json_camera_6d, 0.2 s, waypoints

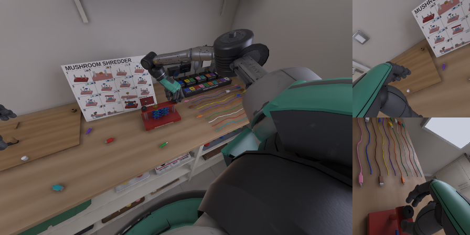R -15 -101 643, -3 68 73, 97 19 -13, 35, tips 15 22 124, 24 71 126, 6 72 125, -10 40 62, -22 40 56. L -440 29 301, -2 68 74, 60 60 -53, 96, tips 15 12 123, 21 -106 124, 4 -106 125, -13 -107 122, -28 -104 102. Base. Head -37 46. Camera 530, 2 -68 -74
{"right": {"position": [-0.015, -0.101, 0.643], "rotation": [0.231, -0.706, 0.669, 0.973, 0.190, -0.134], "gripper": 0.035, "thumb": [0.015, 0.022, 0.124], "index": [0.024, 0.071, 0.126], "middle": [0.006, 0.072, 0.125], "ring": [-0.010, 0.040, 0.062], "little": [-0.022, 0.040, 0.056]}, "left": {"position": [-0.440, 0.029, 0.301], "rotation": [0.798, -0.433, 0.419, 0.603, 0.595, -0.531], "gripper": 0.096, "thumb": [0.015, 0.012, 0.123], "index": [0.021, -0.106, 0.124], "middle": [0.004, -0.106, 0.125], "ring": [-0.013, -0.107, 0.122], "little": [-0.028, -0.104, 0.102]}, "base": [0.000, 0.000, 0.000], "head": [-0.647, 0.802]}

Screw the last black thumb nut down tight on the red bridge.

{"right": {"position": [-0.014, -0.101, 0.643], "rotation": [-0.570, -0.611, 0.549, 0.821, -0.406, 0.401], "gripper": 0.035, "thumb": [0.014, 0.022, 0.124], "index": [0.024, 0.072, 0.126], "middle": [0.006, 0.071, 0.125], "ring": [-0.010, 0.040, 0.065], "little": [-0.022, 0.040, 0.058]}, "left": {"position": [-0.440, 0.029, 0.301], "rotation": [0.798, -0.433, 0.419, 0.603, 0.596, -0.531], "gripper": 0.096, "thumb": [0.015, 0.012, 0.123], "index": [0.021, -0.106, 0.124], "middle": [0.004, -0.106, 0.125], "ring": [-0.013, -0.107, 0.122], "little": [-0.028, -0.104, 0.102]}, "base": [0.000, 0.000, 0.000], "head": [-0.649, 0.800]}
